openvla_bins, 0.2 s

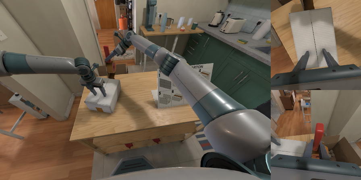R -222 -250 752, -78 36 51, 14 -70 70, 22. L -252 30 675, 2 56 83, 99 12 -11, 61. Base. Head -8 48. Camera 642, 0 -67 -75

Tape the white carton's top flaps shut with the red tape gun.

128 133 124 124 131 131 0 128 128 128 128 128 128 123 128 128 128 128 128
